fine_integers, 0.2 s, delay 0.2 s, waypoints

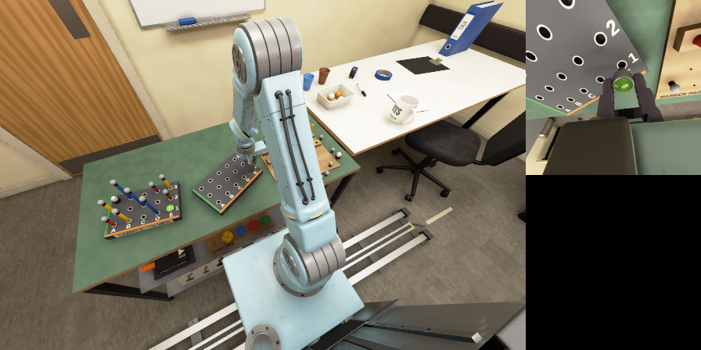R 484 -4 79, 1 0 -100, 1 -100 0, 26. Camera 5 153 698, 52 -25 -81, -43 -90 0
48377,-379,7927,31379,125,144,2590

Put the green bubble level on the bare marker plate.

48290,-560,5927,31416,-3,1,0
